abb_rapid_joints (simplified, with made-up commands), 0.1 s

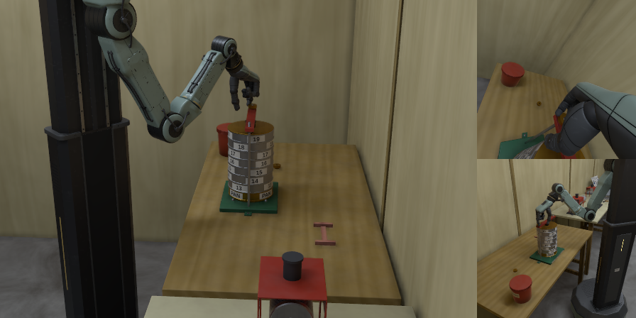R joints -93 21 116 4 -100 -4, 15 561 335, 0 0 -100, -16 99 0, 27, tips 19 26 149, 19 92 150, 8 52 90, -13 48 80. Torso joints 787. Base. Camera 1757 -971 985, -71 61 -35, 65 76 0
MoveAbsJ [-93.2,21.4,115.7,3.5,-100.2,-4.0], v10, fine, tool0;
g_MoveTo 27.0;
Set_thumb [19.4,25.9,148.9];
Set_index [18.6,91.8,150.4];
Set_middle [8.2,52.3,89.8];
Set_ring [-13.3,48.3,79.7];
Set_torso [786.8];
Set_base [0.0,0.0,0.0];

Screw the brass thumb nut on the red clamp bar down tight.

MoveAbsJ [-91.8,23.3,112.2,7.3,-99.0,-8.7], v200, fine, tool0;
g_MoveTo 36.3;
Set_thumb [19.5,25.0,148.8];
Set_index [12.5,108.8,149.5];
Set_middle [8.1,52.3,89.9];
Set_ring [-13.2,48.8,79.6];
Set_base [0.2,0.0,-0.1];
